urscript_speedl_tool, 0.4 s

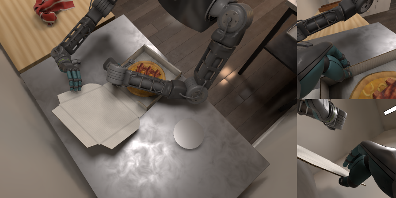R -320 841 403, 21 32 -92, 54 -83 -16, 30, tips 15 22 125, 21 65 125, 4 68 125, -12 65 122. L -149 919 557, 24 94 26, 72 1 -69, 0, tips 16 -41 124, 23 -53 125, 5 -53 126, -12 -53 121. Base. Camera 1782, 0 92 39, 100 0 0

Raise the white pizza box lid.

speedl(in_tool([0.022, 0.055, -0.054, -0.34, -0.27, -0.46]), a=5) # right
rq_move(250) # right
set_thumb([0.003, 0.055, -0.015]) # right
set_index([0.000, -0.020, -0.008]) # right
set_middle([0.000, -0.009, -0.006]) # right
set_ring([0.000, -0.002, 0.000]) # right
speedl(in_tool([-0.001, -0.001, 0.007, 0.00, 0.00, 0.00]), a=5) # left
rq_move(255) # left
set_thumb([-0.006, 0.031, 0.022]) # left
set_index([0.001, -0.017, 0.008]) # left
set_middle([0.000, -0.010, 0.006]) # left
set_ring([-0.001, -0.004, 0.002]) # left
set_base([0.000, 0.000, 0.000])
